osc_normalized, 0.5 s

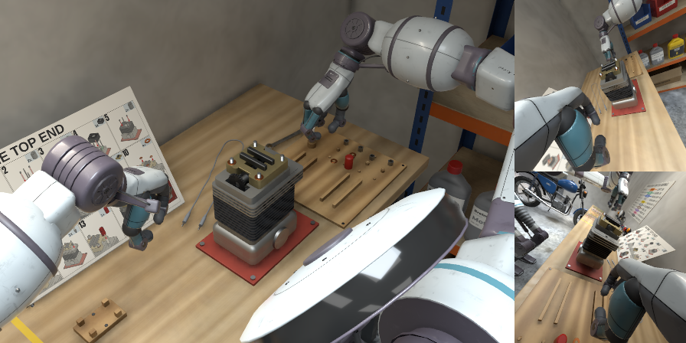R 674 -579 940, 0 1 -100, 16 99 1, 14, tips 24 34 133, 26 82 135, 9 55 92. L 617 -43 1047, 1 0 -100, -49 87 0, 12, tips 24 -35 134, 26 -81 136, 9 -54 93. Base. Camera -30 322 1786, 55 -53 -65, -70 -71 -1

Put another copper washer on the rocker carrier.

[0.084, -0.294, -0.467, 0.008, -0.010, 0.216, 0.76, 0.000, 0.000, 0.000, 0.000, 0.000, 0.000, 0.000, 0.000, 0.000, 0.000, 0.000, 0.000, 0.000, 0.000, 0.000, 0.80, 0.000, 0.000, 0.000, 0.000, 0.000, 0.000, 0.000, 0.000, 0.000, 0.000, 0.000, 0.000]
